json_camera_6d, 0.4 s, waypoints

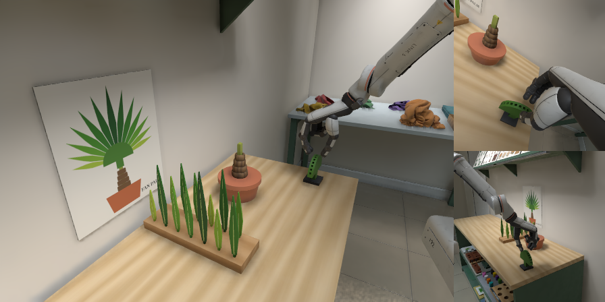R 328 -4 964, 0 91 40, -81 -24 54, 31, tips 22 41 177, 34 93 178, 9 93 178, -14 57 94, -30 56 84. Base. Camera 1315, -1 -91 -40
{"arm": {"position": [0.328, -0.004, 0.964], "rotation": [-0.591, 0.326, -0.738, -0.807, -0.238, 0.541], "gripper": 0.031, "thumb": [0.022, 0.041, 0.177], "index": [0.034, 0.093, 0.178], "middle": [0.009, 0.093, 0.178], "ring": [-0.014, 0.057, 0.094], "little": [-0.030, 0.056, 0.084]}, "base": [0.000, 0.000, 0.000]}

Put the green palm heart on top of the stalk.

{"arm": {"position": [0.327, 0.033, 0.980], "rotation": [-0.590, 0.326, -0.739, -0.807, -0.237, 0.540], "gripper": 0.015, "thumb": [0.022, 0.049, 0.177], "index": [0.034, 0.084, 0.178], "middle": [0.009, 0.084, 0.178], "ring": [-0.014, 0.057, 0.094], "little": [-0.030, 0.056, 0.085]}, "base": [0.000, 0.000, 0.000]}
